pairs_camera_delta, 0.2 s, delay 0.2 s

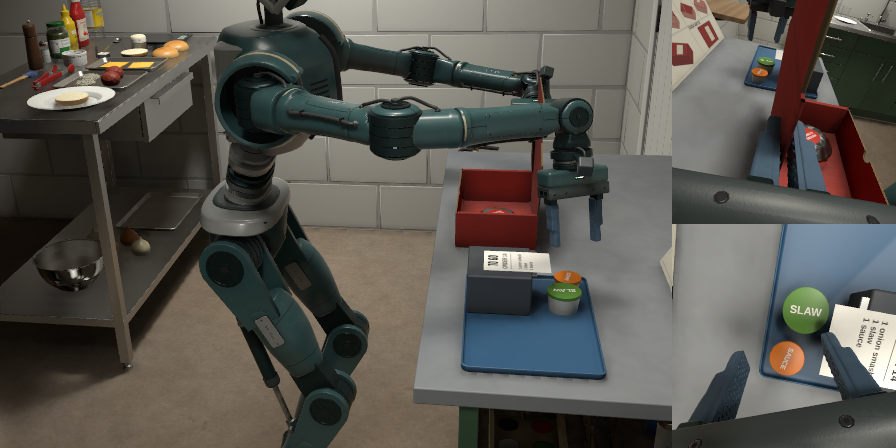R 414 22 1457, 10 98 18, -97 13 -20, 65. L 428 -189 1808, -19 63 -76, -98 -4 21, 8. Base. Camera 757, -4 -91 -41

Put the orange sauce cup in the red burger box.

R: position x=+7 y=-5 z=+53 rotation rx=+2.7 ry=+21.8 rz=+10.3 | L: position x=+1 y=+3 z=+2 rotation rx=+0.5 ry=-0.2 rz=-0.1 grip=-3 | base forward=+0 left=+0 turn_left=+0.0
